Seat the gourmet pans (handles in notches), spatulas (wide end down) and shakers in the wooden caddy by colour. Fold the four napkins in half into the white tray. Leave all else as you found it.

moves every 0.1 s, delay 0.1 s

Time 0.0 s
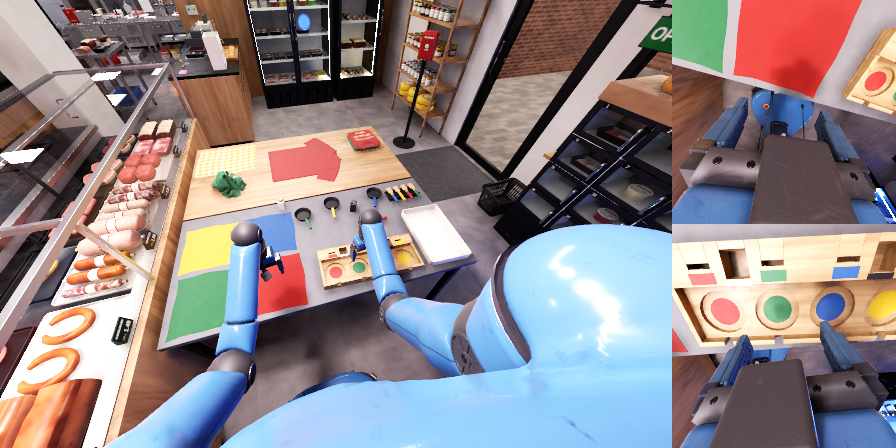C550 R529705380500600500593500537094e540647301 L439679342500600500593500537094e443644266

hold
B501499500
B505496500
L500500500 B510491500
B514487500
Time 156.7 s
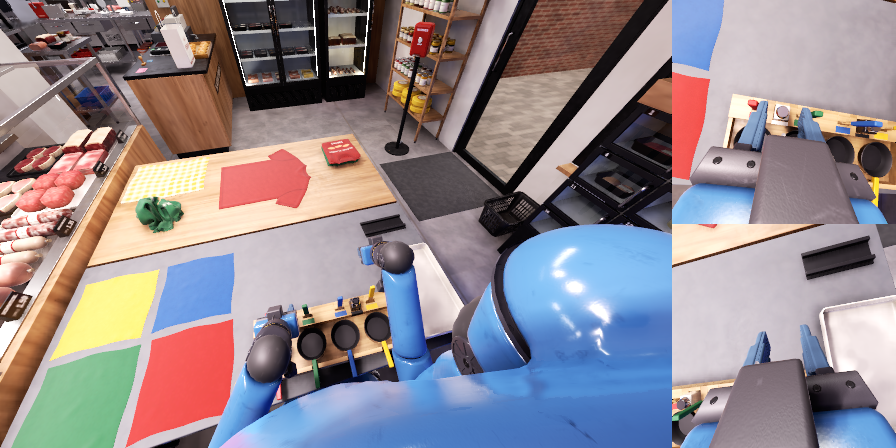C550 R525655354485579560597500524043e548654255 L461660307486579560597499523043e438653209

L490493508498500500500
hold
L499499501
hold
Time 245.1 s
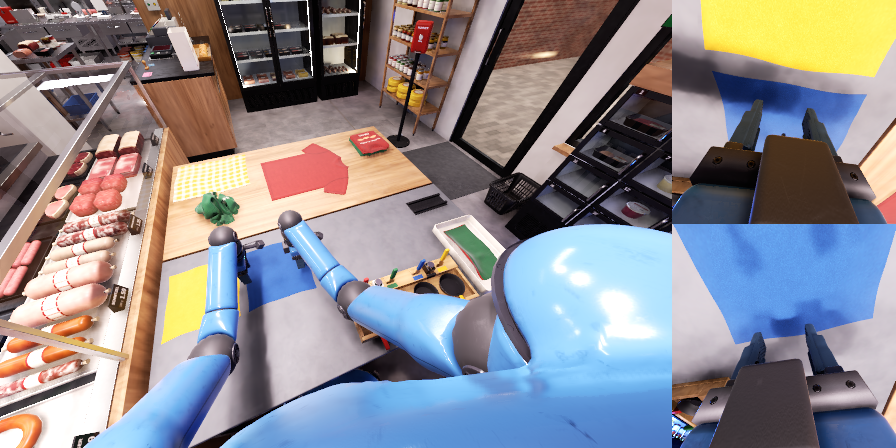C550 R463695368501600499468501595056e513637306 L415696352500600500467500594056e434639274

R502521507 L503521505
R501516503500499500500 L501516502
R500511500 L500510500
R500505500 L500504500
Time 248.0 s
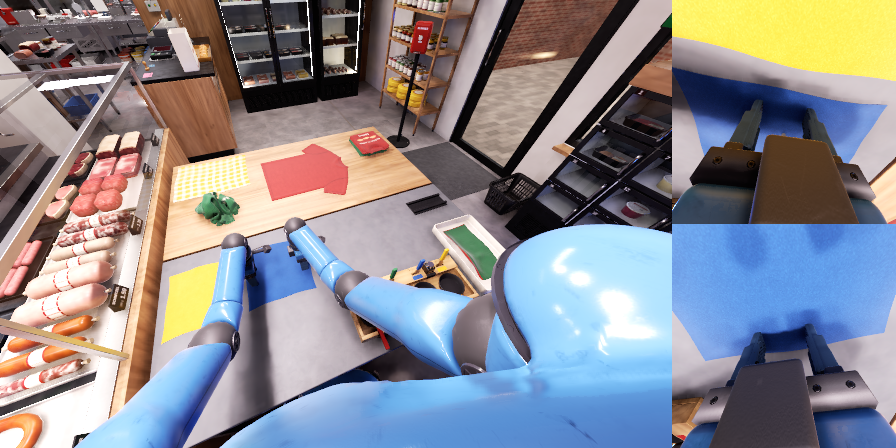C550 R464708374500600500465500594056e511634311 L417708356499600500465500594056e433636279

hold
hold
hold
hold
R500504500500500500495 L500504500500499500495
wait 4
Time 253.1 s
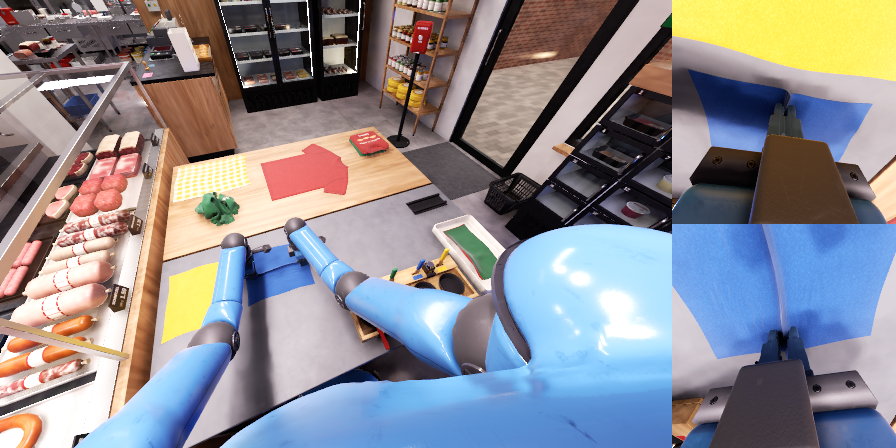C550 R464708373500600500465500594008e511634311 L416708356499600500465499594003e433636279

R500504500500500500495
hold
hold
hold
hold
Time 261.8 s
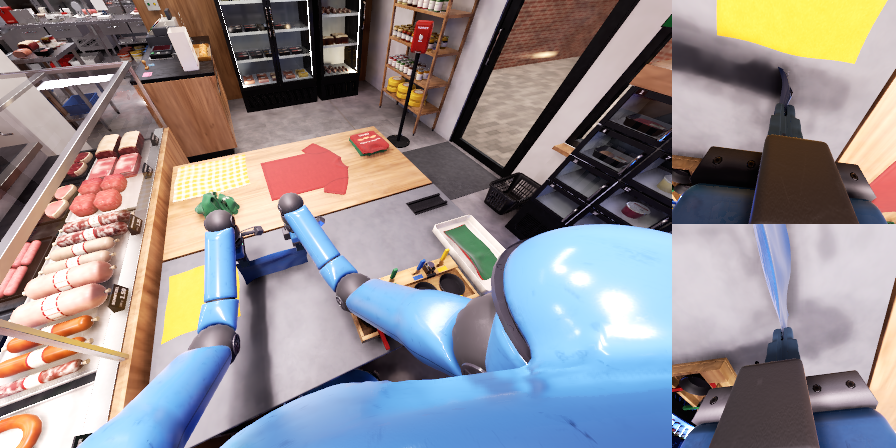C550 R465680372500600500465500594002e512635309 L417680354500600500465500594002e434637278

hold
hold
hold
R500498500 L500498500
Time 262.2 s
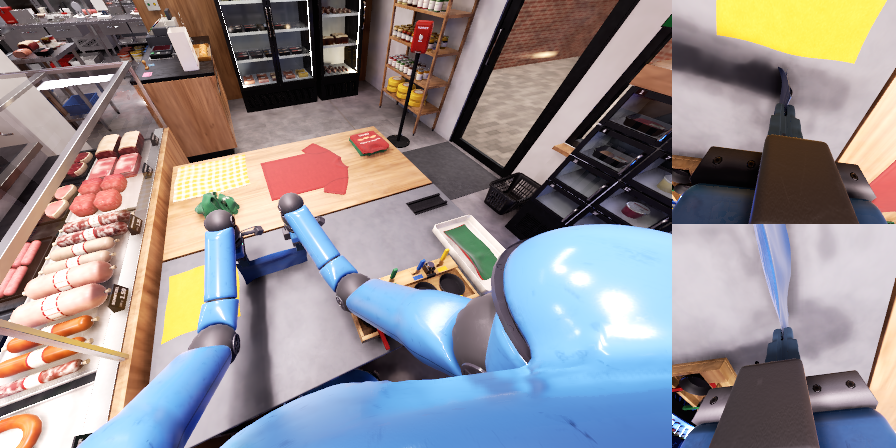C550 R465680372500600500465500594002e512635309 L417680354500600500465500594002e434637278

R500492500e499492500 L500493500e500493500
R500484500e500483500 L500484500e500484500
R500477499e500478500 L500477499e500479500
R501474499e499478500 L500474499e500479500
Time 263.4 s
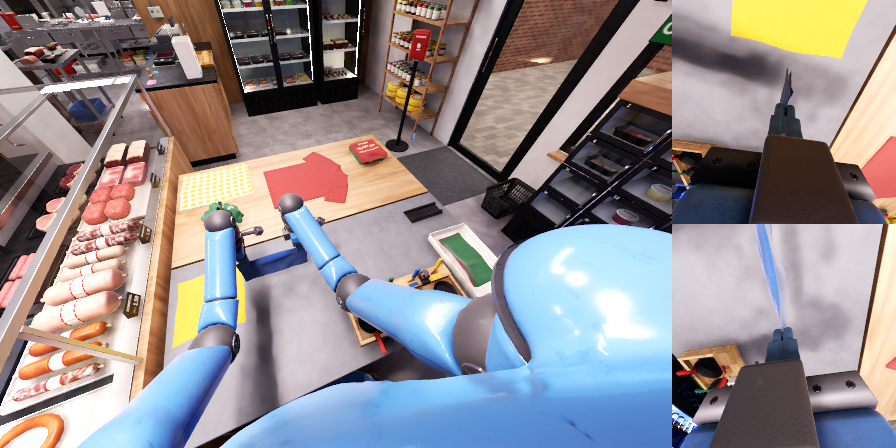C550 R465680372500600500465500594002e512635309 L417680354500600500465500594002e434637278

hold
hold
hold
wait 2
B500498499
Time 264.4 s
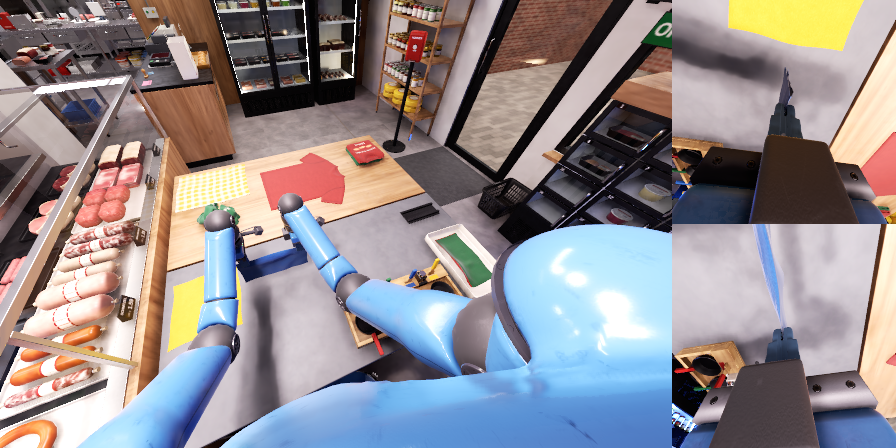C550 R465680372500600500465500594002e513635310 L418680355501600501465500594002e435637278

B508467483
B508461479
R502500501 B509455477
B511450474
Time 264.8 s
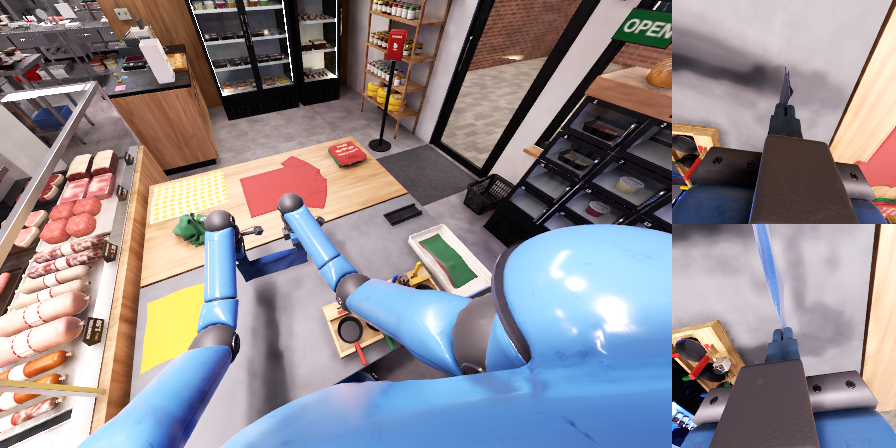C550 R465680372500600500465500594002e513635309 L417680354501600500465500594002e435637278

B512446472
B512442470
B513439468
B514436466
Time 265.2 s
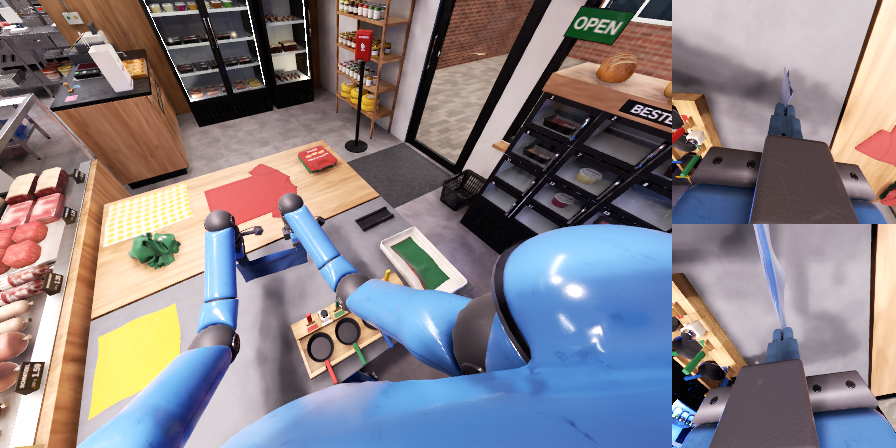C550 R465680372500600500465500594002e509635307 L417680354501600500465500594002e431637275

B514433465
B514431464
B514430464
B514430464
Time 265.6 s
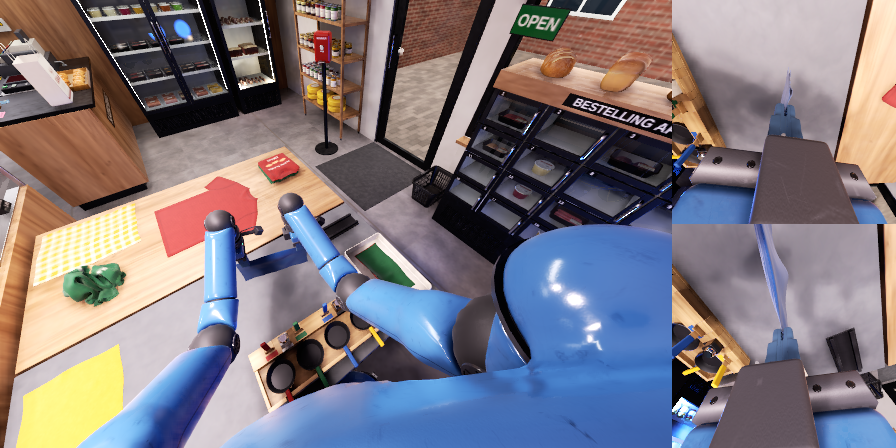C550 R465680372500600500465500594002e508635307 L417680354500600500465500594002e430637274

B514431464
B514432464
B514434465
B513436467
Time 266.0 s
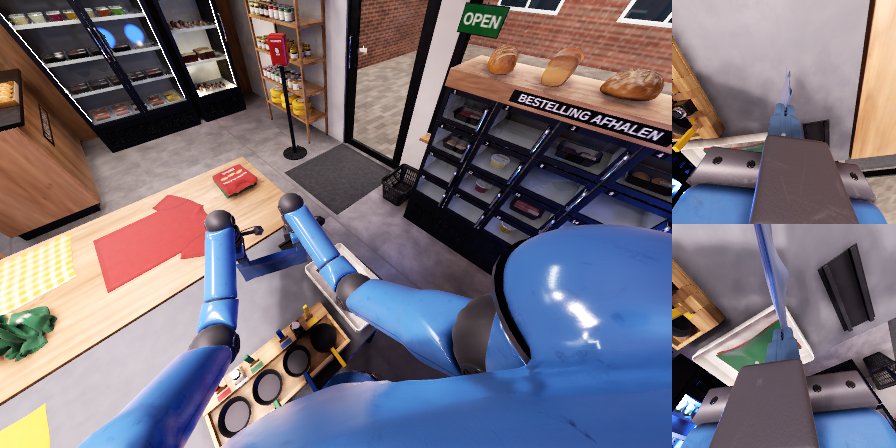C550 R465680372500600499465500594002e508635307 L417680354500600500465500594002e430637274

B513439468
B512443470
B511448472
B510452475
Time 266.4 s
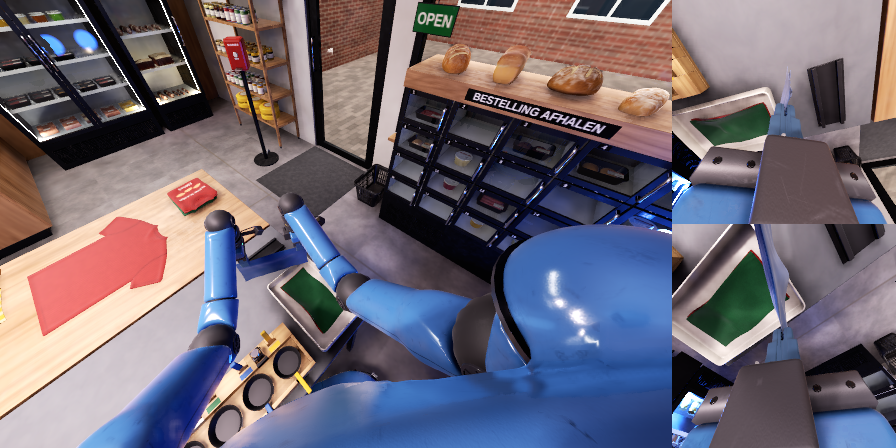C550 R464680372499600499465500594002e508635307 L417680354500600500465500594002e430637275

B510457478
B509463481
B507469484
B506475487
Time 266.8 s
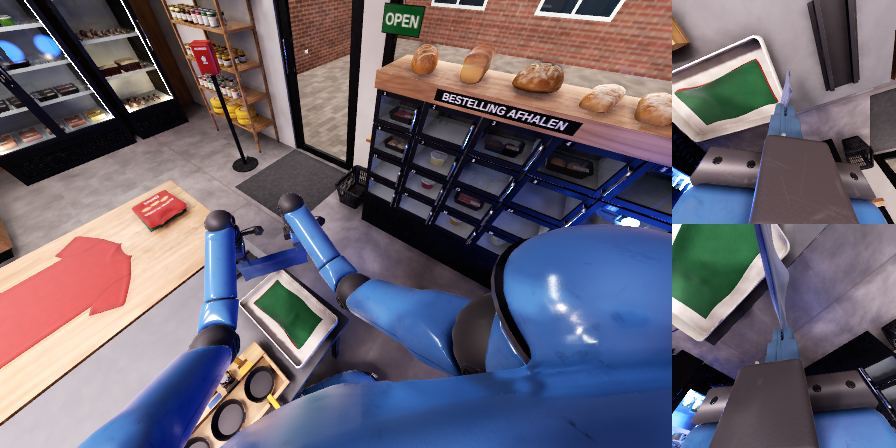C550 R464680372499600499465500594002e509635308 L417680354500600500465500594002e431637276

B504482490
B503489494
hold
hold
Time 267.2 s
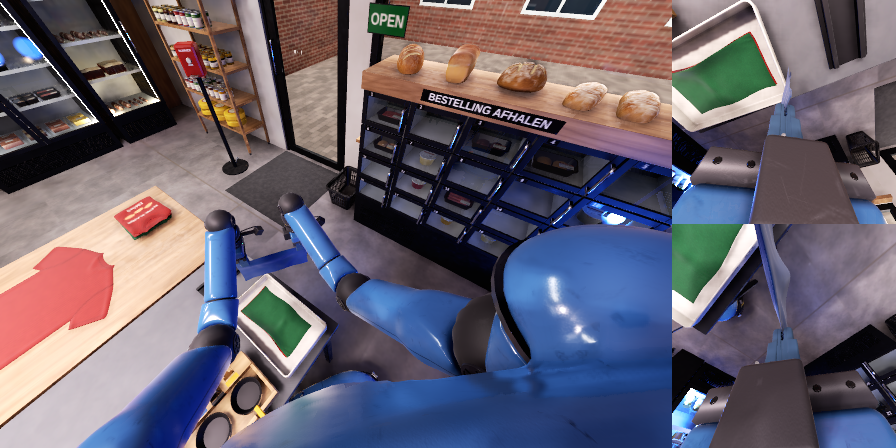C550 R464680372499600499465500594002e511635308 L417680354500600500465500594002e433637277

hold
hold
hold
hold
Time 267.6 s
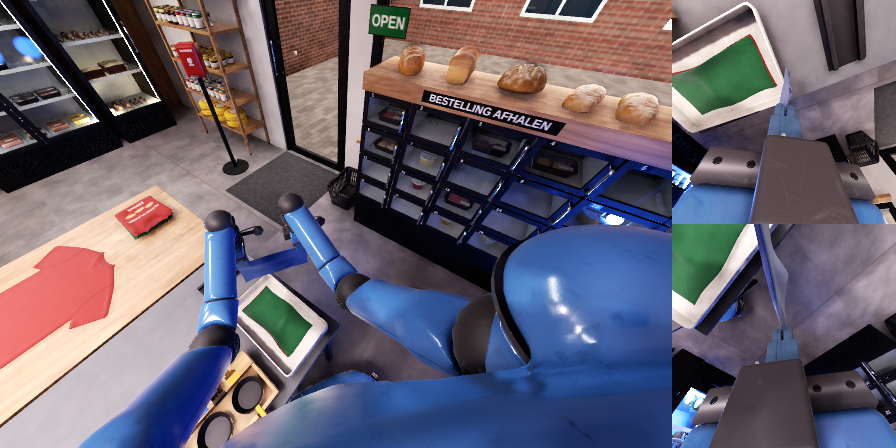C550 R465680372500600500465500594002e513635310 L417680354501600500465500594002e435637278

hold
hold
hold
hold
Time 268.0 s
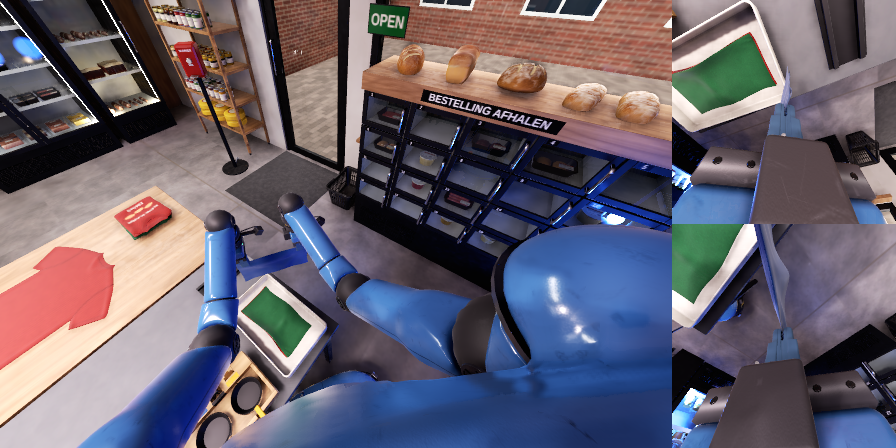C550 R464680372500600500465500594002e512635309 L417680354500600500465500594002e434637277

R500500494501502500500 L499500497501502500500
R500501487501505500500 L498501495501504501500
R500502479502507500500 L497502491501507501500
R499503473503509501500 L495502489502510501500
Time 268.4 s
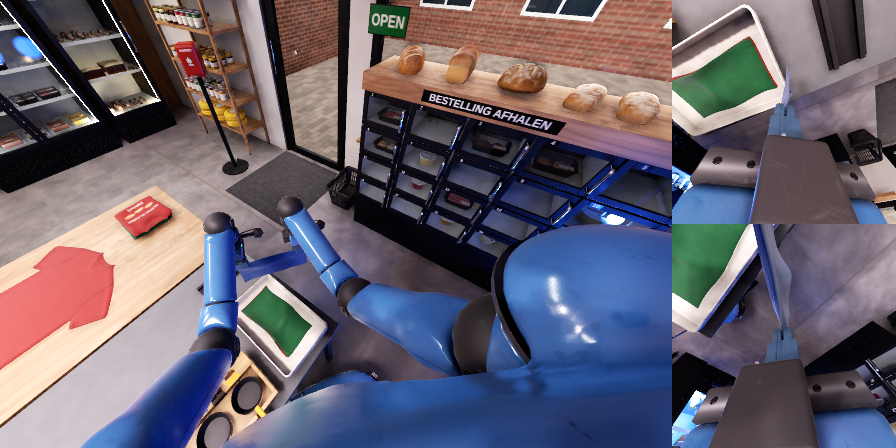C550 R464680368500600501470499595002e513637307 L417680353500600501469499595002e434638276

R498503470503511501500 L495503488503510501500
R498503469502511500500 L495503488503510500500
R498504469502510500500 L495504487502510500500
R498504470502510500500 L496504488502510501500
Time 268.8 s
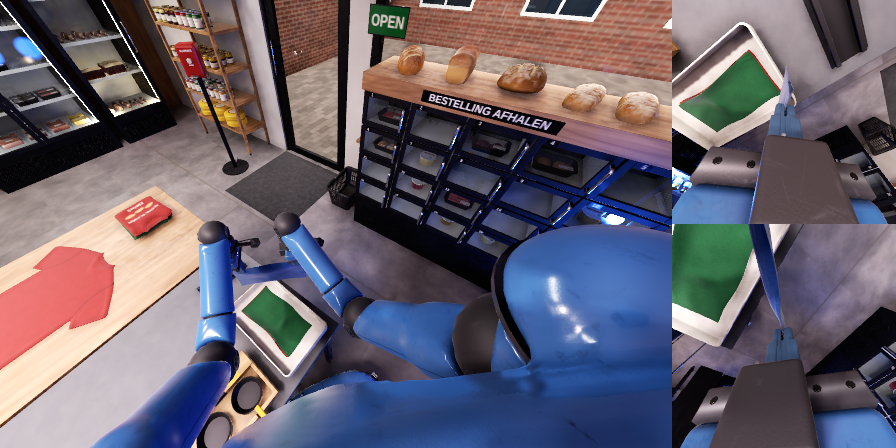C550 R464682354499600506487494599002e517645294 L414682347500600506486494599002e434642269

R498504470502511500500 L497503489502511501500
R498503470502511500500 L497503488502511500500
R497503470501510500500 L497503488501510500500
R496503469500510500500 L497504487500510500500
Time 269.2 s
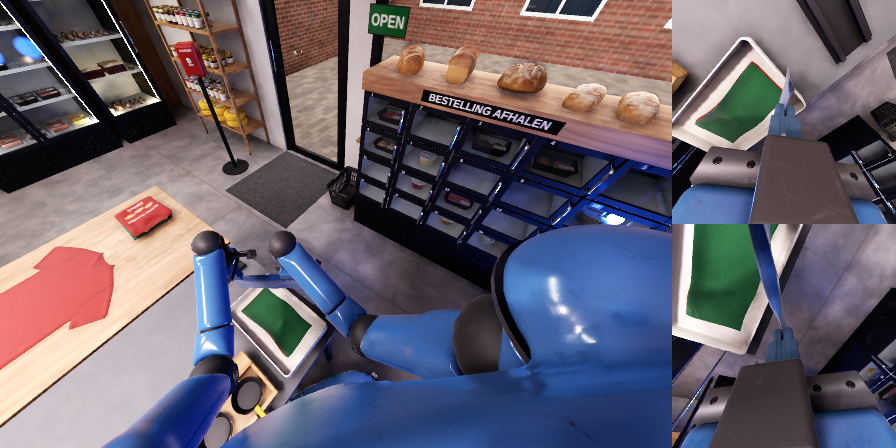C550 R463683342500600509501491600002e520648287 L413683342500600508500492600002e434645264

R496504469500510500500 L497504487500511500500
R496504470500510500500 L498503487500511500500
R496504470500511500500 L499503487500510500500
R496504469499511500500 L499504487500511500500
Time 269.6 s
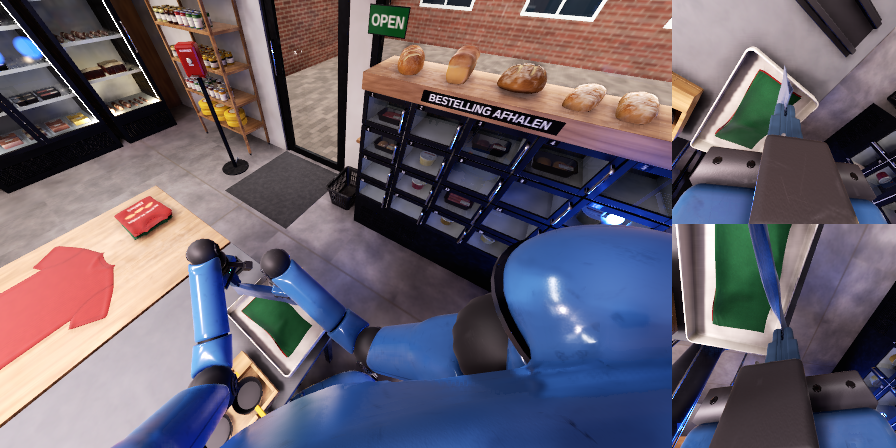C550 R461685329502600509516490598002e523650281 L412685337501600509516491598002e435647259

R495503470499510501500 L499503487500511500500
R494503470500510501500 L499503487500510500500
R494503469500510500500 L500504487500510500500
R494503469499510500500 L500504487499511500500
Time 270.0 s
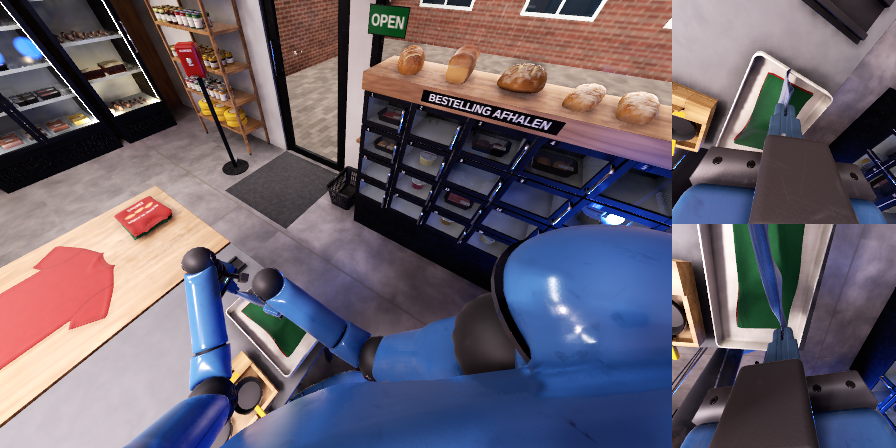C550 R459687313503600509534491594002e525652274 L411687330503600508534491594002e435650253

R493504470499511500500 L500503487499511500500
R493504470499511500500 L501503486499510501500
R493504470498510501500 L501504486499510501500
R492503470498510502500 L501503486498510501500
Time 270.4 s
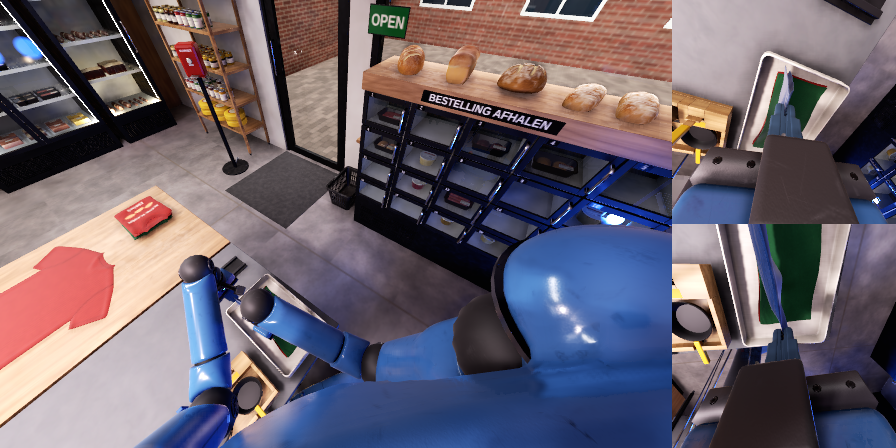C550 R456688302504600507547491588002e526652272 L412688325503600507547493588002e436651250

R493503473498509501500 L501503487498510501500
R494503477498508501500 L501502489498508501500
R495502483498506501500 L501502492499506501500
R497501489498504501500 L501501495499504501500
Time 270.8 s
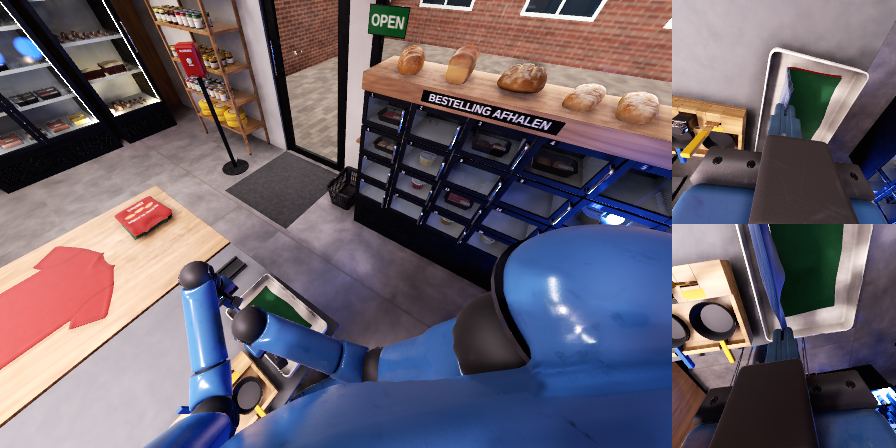C550 R453690291503600505558495581002e526652269 L412690320503600504558495581002e437652246

R499500495
hold
hold
hold
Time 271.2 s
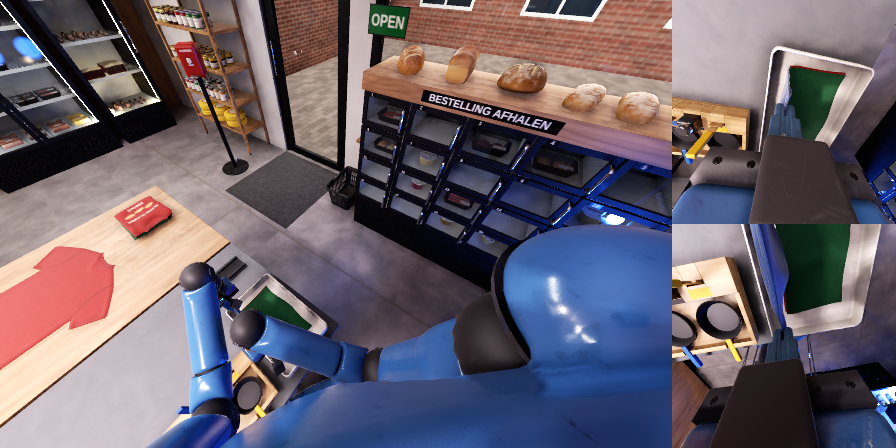C550 R452690289502600503560496580002e526652269 L412690319502600503560496580002e438652245

hold
hold
L500500500
hold
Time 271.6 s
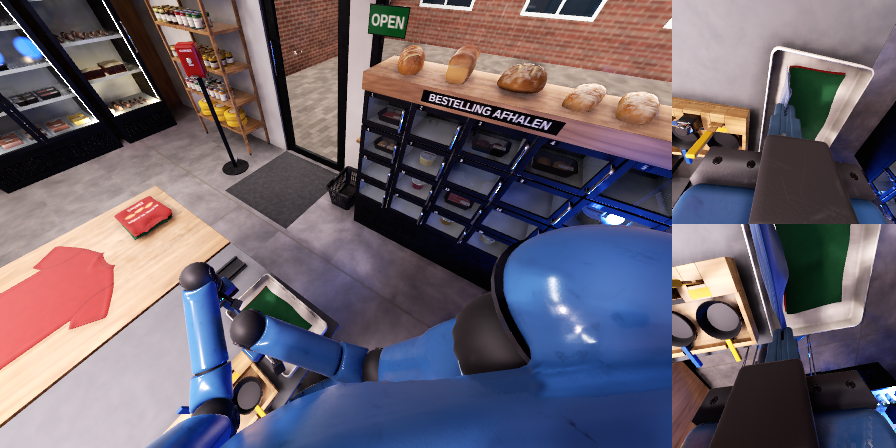C550 R453690289502600503560496580002e526652269 L412690319502600503560496580002e438652245

hold
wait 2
R500500500 L500500500
R501502500499500501500 L500502501499500501500
R502505501498500502500 L501505502498500502500
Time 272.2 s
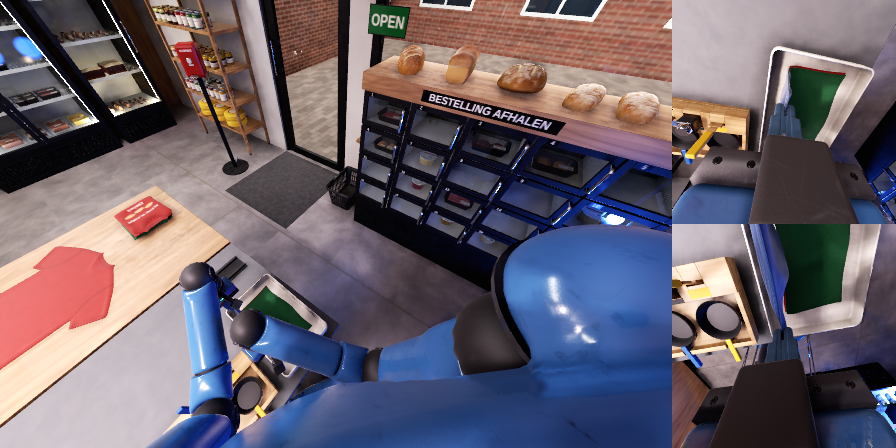C550 R452690289502600503560496580002e527653269 L412690319502600503560497580002e438652245

R503509503496501503500 L503508504497500503500
R504511505495501503500 L504510505496500503500
R505511507496500503500 L505511506496500503500
R506510507496500503500 L505511507496500503500
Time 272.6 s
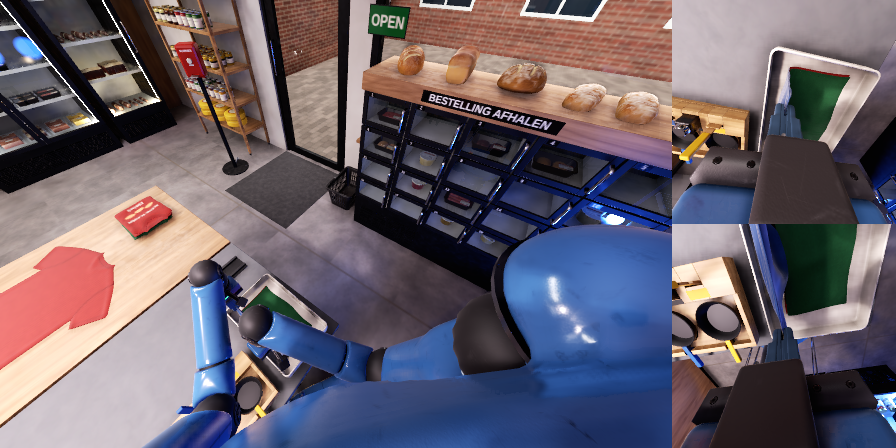C550 R454694290499600498561503579002e529653269 L413693321499600498560502580002e438651247

R506510507496500503500 L506510508497500503500
R506510508497500503500 L506509508497500503500
R507510508497500503500 L506510508497500503500
R507510507497500502500 L506510508497500502500
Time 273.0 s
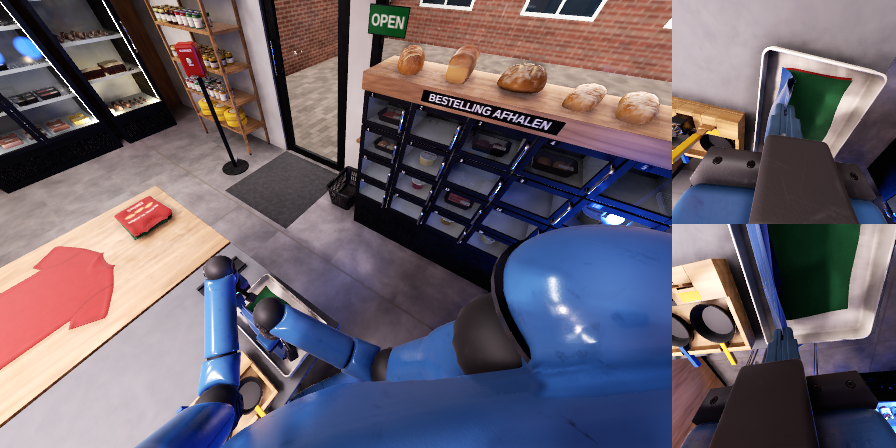C550 R456698293494600492560510579002e533654269 L416698324494600492560509579002e439650251

R506509508497500502500 L506509507497500502500
R506509508497500502500 L506509508497500502500
R506510508498500502500 L506509509497500502500
R507510507497500502500 L507509508498500502500
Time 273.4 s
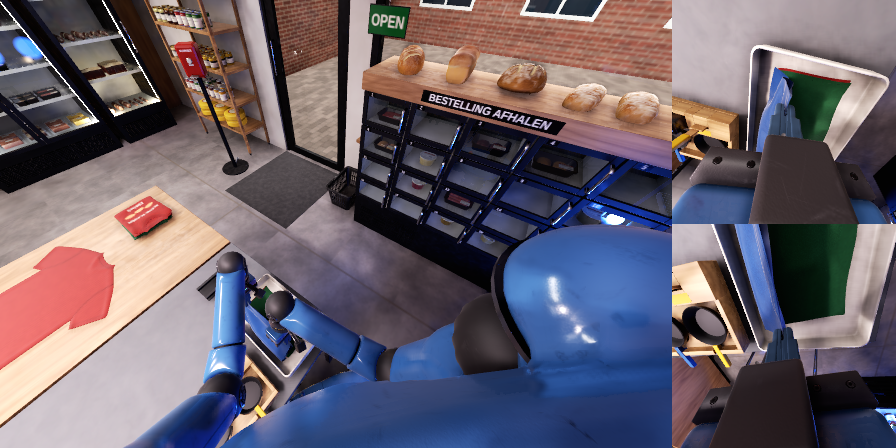C550 R459702297491599487560516579002e535654269 L418703327491599487559515579002e439649256

R507509508497500503500 L506509508498500503500
R507509508497500503500 L506509508497500503500
R506509508497500502500 L506509508497500502500
R506510508497500502500 L506510508497500502500
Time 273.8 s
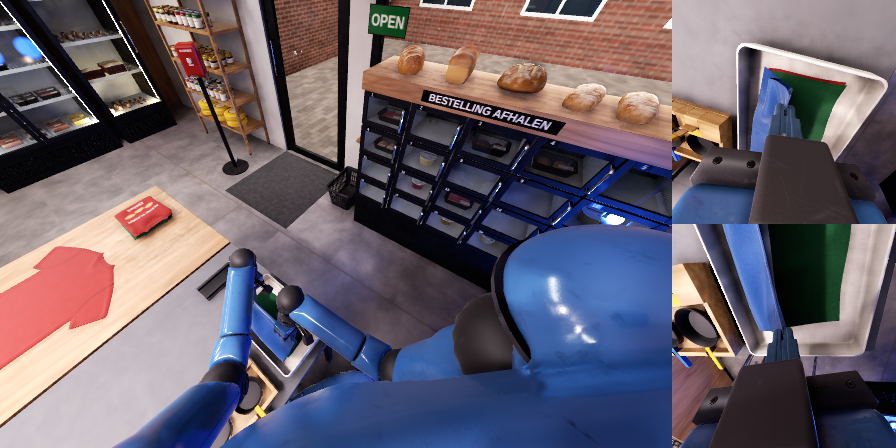C550 R462707301486598482559522578002e538654269 L422707331487598482558522578002e440646263

R506509508498500502500 L506509509498500502500
R507510508498500502500 L506509508498500502500
R507509508497500502500 L507509508497501502500
R507509508497500502500 L507509508497501502500
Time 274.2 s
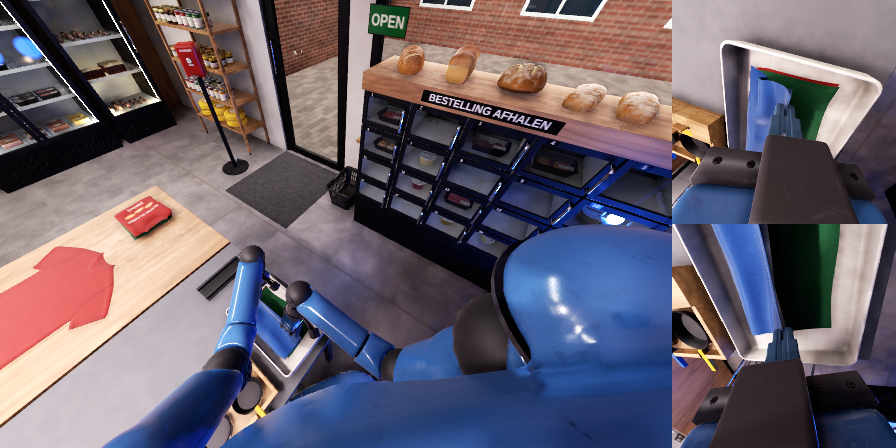C550 R464711304484596479558526577002e539654269 L424711335484597479558526577002e441643268

R506509508498500502500 L506509508498500502500
R507510508498500501500 L506509508498500502500
R507509508498500501500 L507509509498500502500
R506509508498500502500 L506509509
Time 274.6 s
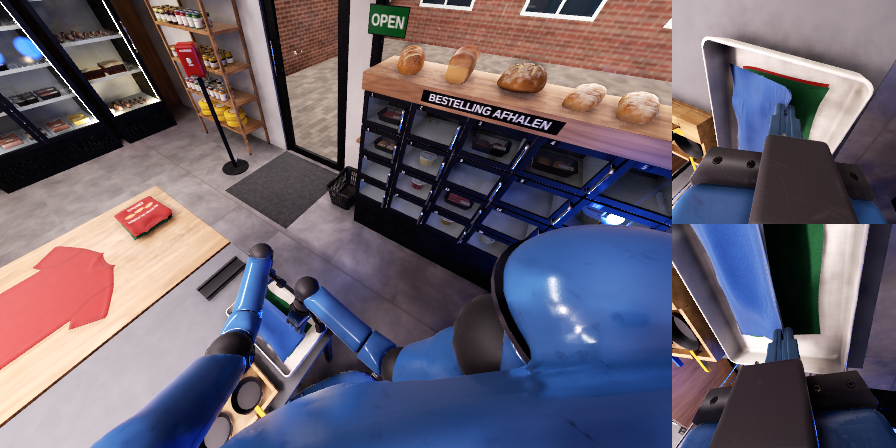C550 R468716308481595475557531576002e539654271 L427716339481595475557532575002e443637278

R506508508 L506508509499500501500
R506507507 L506506507
R504504505499500500500 L504504505
R503502503 L502503503500500500500
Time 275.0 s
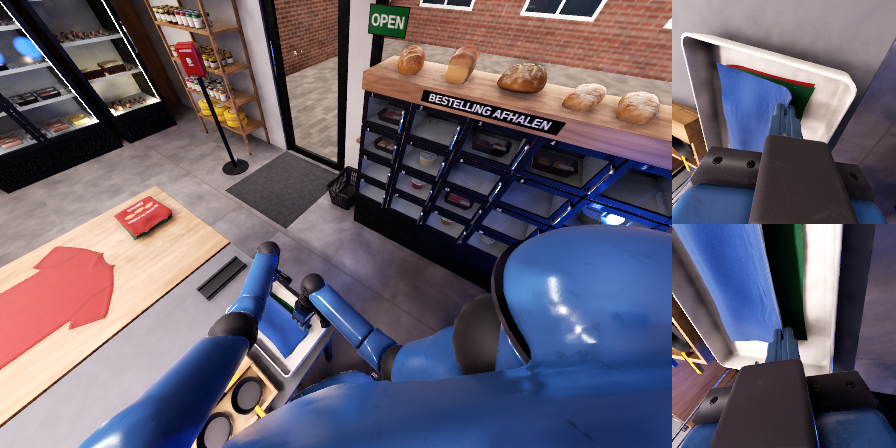C550 R470719311480594473557534575002e538654271 L430719342480594473557534575002e444632284

R501501501
hold
hold
hold
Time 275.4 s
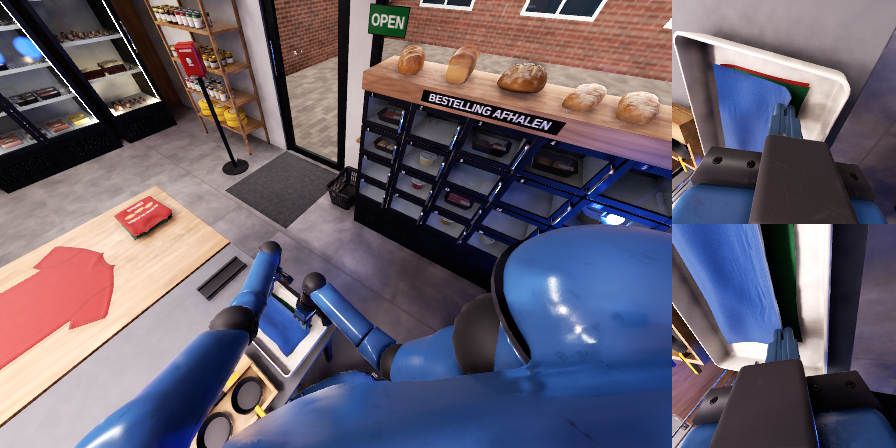C550 R470720312480594473557534575002e538654272 L430720343480594473557534575002e444631286

R500499500500500500518 L500499500500500500518
hold
hold
hold
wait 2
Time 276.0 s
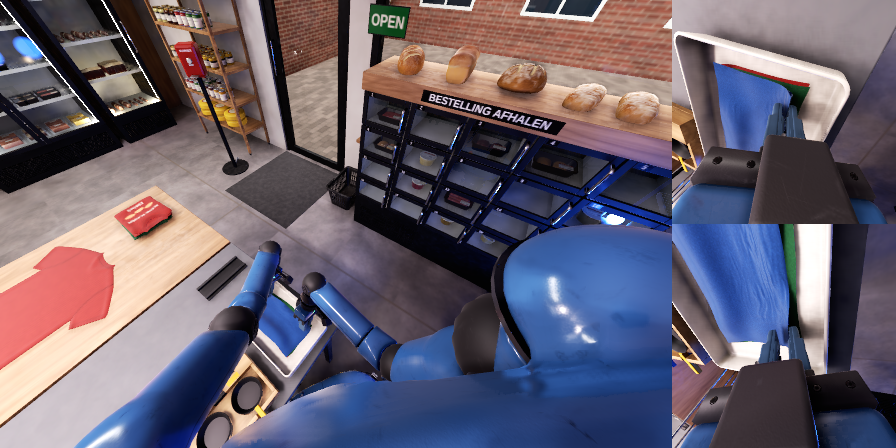C550 R470720312480594473557534575020e538654272 L430720343480594473557534575014e444631286

hold
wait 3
R502495502 L502496501
R504488504501500500500 L503490503
R505480505502500499500 L504483505
